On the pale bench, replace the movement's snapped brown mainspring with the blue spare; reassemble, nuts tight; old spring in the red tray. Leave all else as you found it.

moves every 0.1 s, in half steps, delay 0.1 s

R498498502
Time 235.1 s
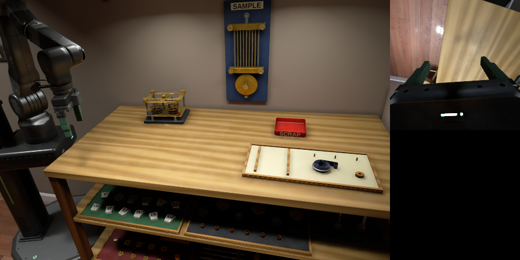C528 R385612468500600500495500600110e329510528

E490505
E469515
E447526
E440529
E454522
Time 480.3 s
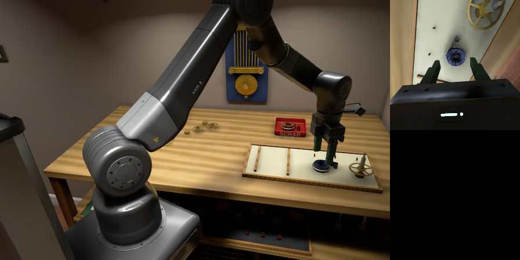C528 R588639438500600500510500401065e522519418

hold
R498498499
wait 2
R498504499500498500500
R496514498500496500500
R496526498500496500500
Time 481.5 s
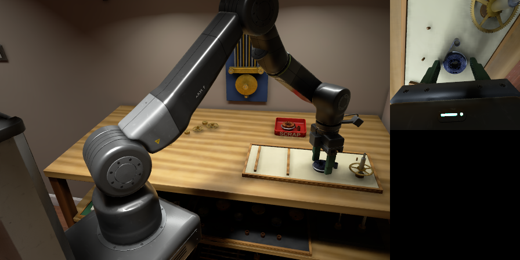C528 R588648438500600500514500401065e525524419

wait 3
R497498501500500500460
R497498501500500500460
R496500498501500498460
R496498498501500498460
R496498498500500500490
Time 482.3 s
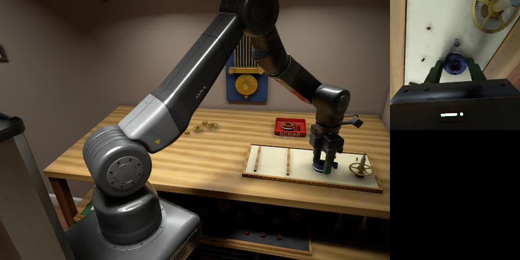C528 R588648438500600500514500401054e525524419

R498498499500500500490
R498498499500500500490
hold
R497498501
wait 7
R497498501
hold
hold
hold
R498496499
R498490499
R496476500
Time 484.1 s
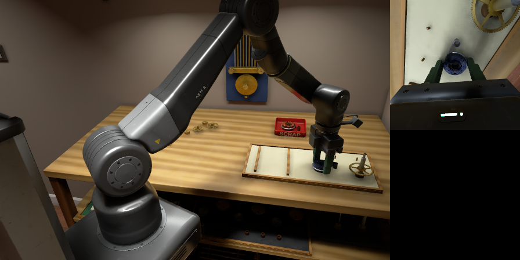C528 R588648438500600500514500401054e525523419

R491462505
R478446518500502500500
R459438534
R438436554500506500500
R422442569500508500500
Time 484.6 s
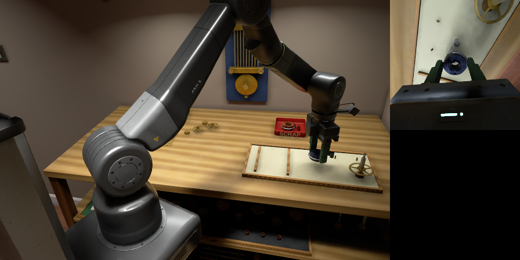C528 R582636443500600500512500401054e515514420

R413450578500512500500
R408456580500516500500
R404462583500520500500
R405466585500522500500
R405472585500524500500
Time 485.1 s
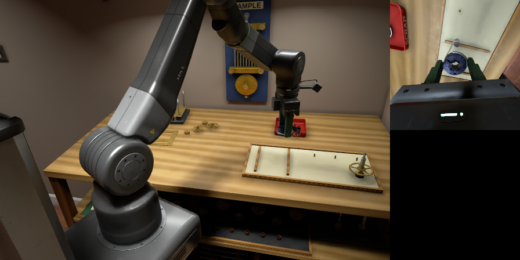C528 R558624465500600500497500400054e497505427

R405474585502524501500
R404476584501524503500
R404478584499522502500
R404480584500522500500
R404482584502524501500
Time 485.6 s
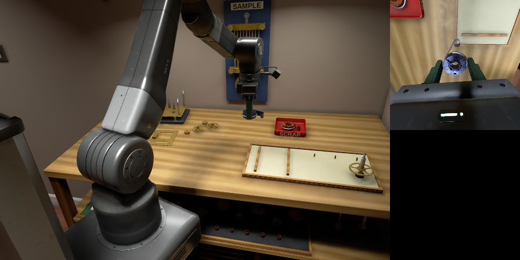C528 R533618488500600499476499403054e482503435

R404484584502524501500
R404486587500524500500
R404488587500524500500
R404490584502524501500
R404492584502522501500
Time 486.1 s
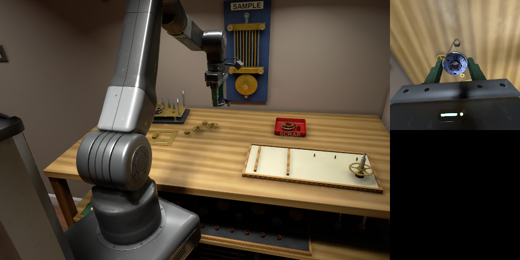C528 R507615512500600499455500411054e468506445

R404492584502522501500
R405496585500520500500
R406498583500518500500
R407500582502514501500
R411502579502510501500
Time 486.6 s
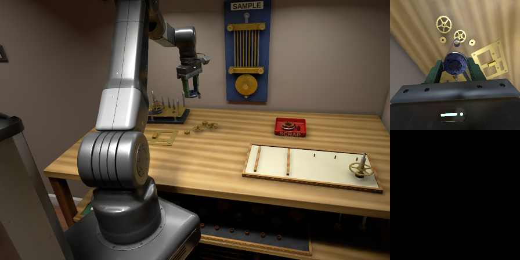C528 R481614535500600499439500421054e456516457

R422508569502506501500
R435512555
R454512540
R470512525
R485512513
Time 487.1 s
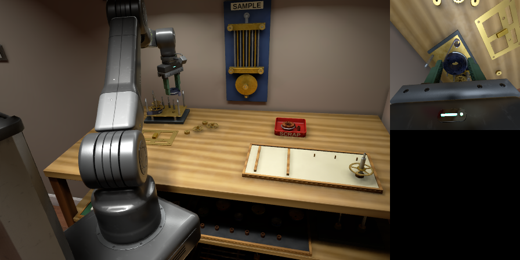C528 R463618551500600500436500423054e448528465

R494510504
R498504499
hold
R501498498
hold
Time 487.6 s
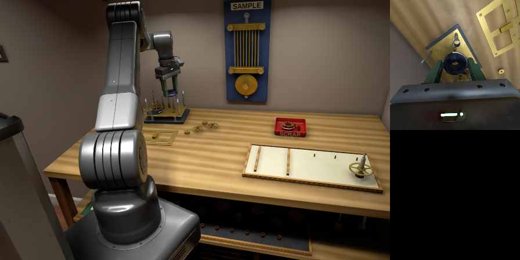C528 R462620553500600500436500423054e447529466

hold
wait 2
R502496496
R503496495
R503496493
hold
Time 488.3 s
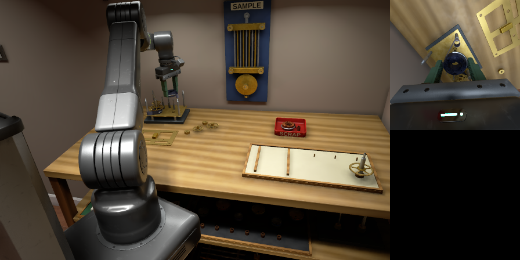C528 R462620552500600500436500423054e447529466

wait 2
R501498498
R501502498
R501506498
R500508496
R500508496
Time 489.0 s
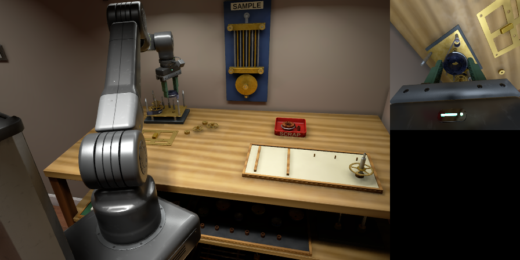C528 R462621553500600500436500423054e447530467

R499508497
R501510498
R501508498
R502508496
R500508496
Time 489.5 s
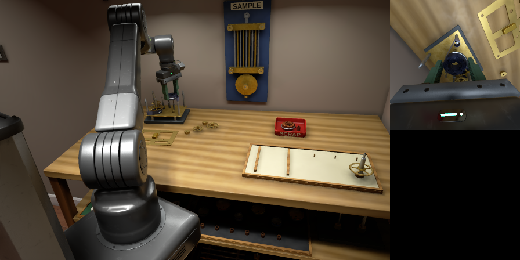C528 R462624553500600500436500423054e447531467

R500508496
R501508498
R501508498
R501508498
R501506498
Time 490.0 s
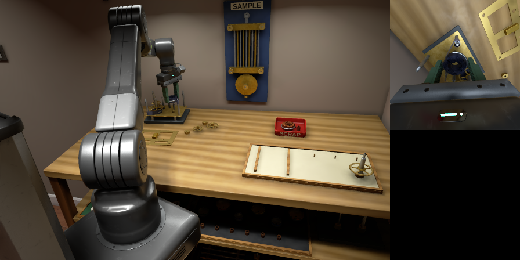C528 R462627552500600500436500423054e447532468

R501506498
R501508498
R499508497
R499508497
R502508496
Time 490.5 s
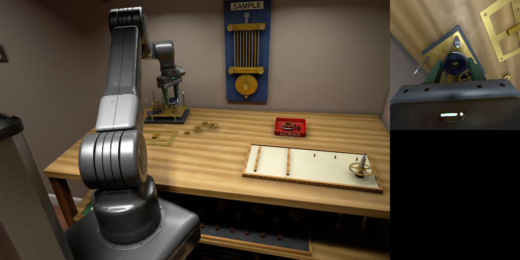C528 R462630552500600500436500423054e447533469

R502508496
R502508496
R501508498
R501508498
R501508498
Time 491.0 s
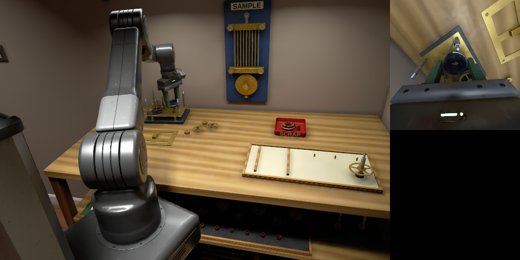C528 R462633552500600500436500423054e447535470

R499508497
R499508497
R502508496
R502508496
R501508498
